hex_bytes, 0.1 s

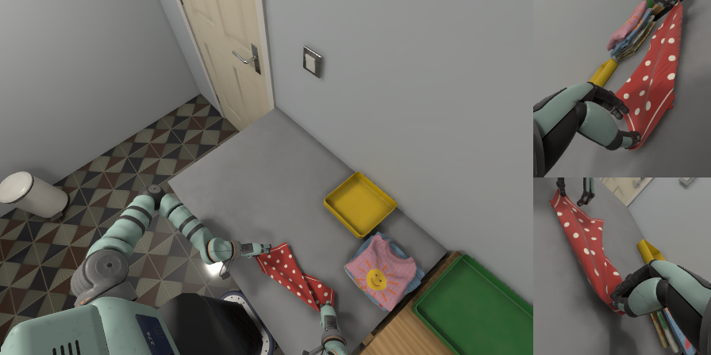R 85 935 2, 1 99 14, 8 -14 99, 0, tips 11 37 103, 18 43 104, 4 44 104. L -121 964 197, 27 96 6, -94 28 -21, 31, tips 13 -18 104, 18 -61 105, 4 -61 105. Base. Camera 983, -10 88 47, 99 11 0

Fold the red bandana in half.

800800800800800800FFF8008008008008008008008008008047F87E87E97FF7F1984800800800800800800800800800800800800
